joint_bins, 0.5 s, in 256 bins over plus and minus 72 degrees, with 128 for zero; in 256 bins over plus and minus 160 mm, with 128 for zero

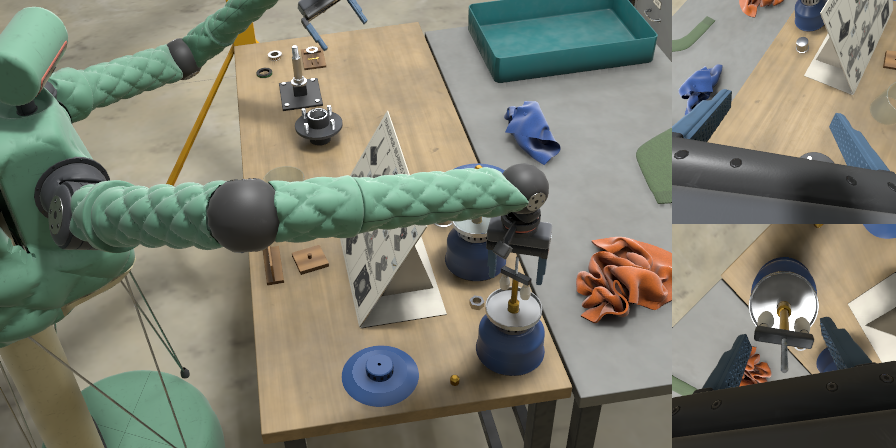R joints -29 122 8 79 -56 73 132, 737 -778 223, 0 0 -100, -68 74 0, 78. L joints 70 28 -39 98 -92 84 -40, 837 30 351, 19 -72 -66, -95 3 -31, 110. Torso joints 629. Camera -62 -1667 1388, 33 68 -65, 86 -50 -8

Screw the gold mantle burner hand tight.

124 121 142 127 118 136 32 180 128 128 128 128 128 128 128 255 128
